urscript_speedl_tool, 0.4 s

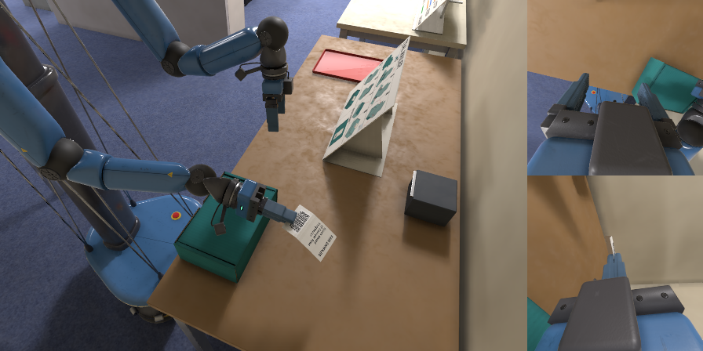R 57 588 386, 92 17 -36, 14 -99 -10, 0. L 35 552 695, 7 98 -16, -22 -14 -97, 90. Base. Camera 1547, 0 75 66, 100 0 0

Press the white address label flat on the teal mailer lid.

speedl(in_tool([0.000, 0.000, 0.000, 0.00, 0.00, 0.00]), a=5) # right
rq_move(255) # right
speedl(in_tool([0.001, 0.000, 0.001, 0.00, 0.00, 0.00]), a=5) # left
rq_move(10) # left
set_base([-0.010, -0.002, -0.011])
